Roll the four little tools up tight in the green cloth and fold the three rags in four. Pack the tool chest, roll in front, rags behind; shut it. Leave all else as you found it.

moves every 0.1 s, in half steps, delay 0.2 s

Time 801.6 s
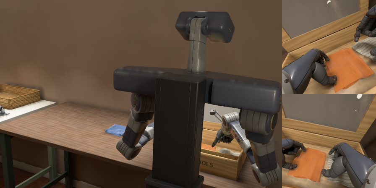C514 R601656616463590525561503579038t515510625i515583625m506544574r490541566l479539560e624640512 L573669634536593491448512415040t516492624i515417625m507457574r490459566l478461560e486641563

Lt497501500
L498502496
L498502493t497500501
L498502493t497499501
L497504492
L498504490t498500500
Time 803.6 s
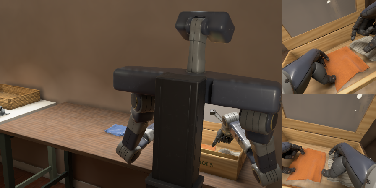C514 R601656616463590525561503579038t515511625i515583625m506544574r490541566l479539560e624640512 L572669630536593491448512415037t515489624i515417625m507457574r490459566l478461560e486643559

R487498505498496496500t500504500i500495500 L496474502i500503500
R486498506498494496500t500504500i500495500 L494464503t500499500
R485498508498494496500t500504500i500495500 L493460504t501494500i501507500m500500498r500500499l501500499
R482498508498494496500t500504500i500495500 L489460506499500499500t500498500i500502500m500499500r499500500l501500500
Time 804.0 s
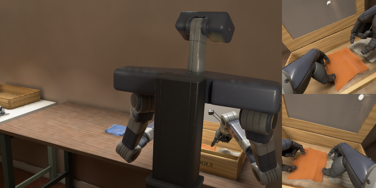C514 R600656617465590524560502580031t515515625i515577625m506544574r490541566l479539560e624640513 L572666630536593491448512415030t515485624i515423625m507457574r490459566l478461560e486643560

R482500508498494496500t500504500i500495500e508488518 L483460509497500500500t501492499i501508499m500500498r500500498l500500499
R485500508498494496500t500505500i500495500 L480462509496498502500t500501500i499497500m500500501r500500501l500500501
R485500508498496496500t500505500i500495500 L479462508494498500500
R482500508498496496500t500505500i500495500 L479462508r500500501e484482526
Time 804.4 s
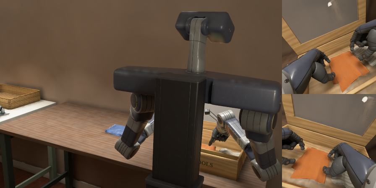C514 R596656619467592520555502583022t515520625i516570625m506544574r490541566l479539560e625637517 L569657632536593490448511415021t515479624i516429625m507457573r490459565l479461559e484641564

R482498508498496496500t500505500i500495500 L480462509497498500500
R482500508498494496500t500505500i500495500 L480462509496498502500
R485500508498494496500t500506500i500495500 L480464509494498500500
R483500506498496496500t500506500i500495500 L479466511
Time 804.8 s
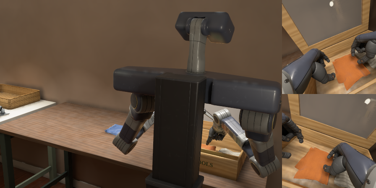C514 R592657621469593518553501585013t515526625i516564626m506544574r490541566l479539560e625636521 L564649635536592487450508414027t515482624i515424625m507457574r490459566l479461560e481637569

R483500506498496496500t499505500i500495500 L475472512497500500500
R482498508498496496500t500505500i501495500 L471476514497498500500
R483500509498496496500t500506500i501494500 L467482515499498499500
R483500506498494496500t500506500i501494500 L464486518499498499500
